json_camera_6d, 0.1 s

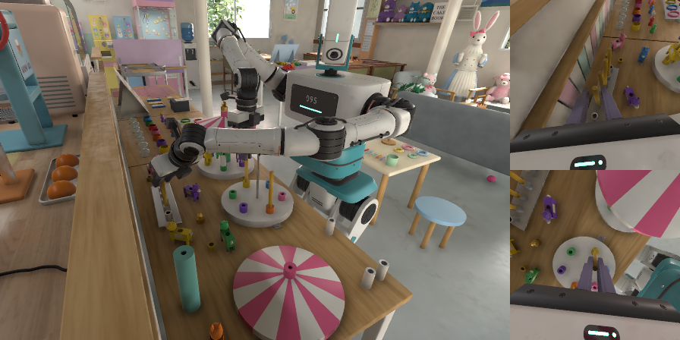R -31 -50 915, -2 87 48, 65 -36 67, 11. L -284 30 796, -55 39 74, 65 -36 67, 30. Base. Camera 549, 2 -88 -48
{"right": {"position": [-0.031, -0.050, 0.915], "rotation": [-0.764, -0.328, 0.556, 0.645, -0.358, 0.675], "gripper": 0.011}, "left": {"position": [-0.284, 0.030, 0.796], "rotation": [-0.525, -0.849, 0.053, 0.646, -0.358, 0.674], "gripper": 0.030}, "base": [0.000, 0.000, 0.000]}

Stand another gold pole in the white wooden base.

{"right": {"position": [-0.031, -0.046, 0.918], "rotation": [-0.764, -0.328, 0.556, 0.645, -0.357, 0.676], "gripper": 0.000}, "left": {"position": [-0.284, 0.030, 0.796], "rotation": [-0.525, -0.849, 0.053, 0.646, -0.357, 0.674], "gripper": 0.030}, "base": [0.000, 0.000, 0.000]}
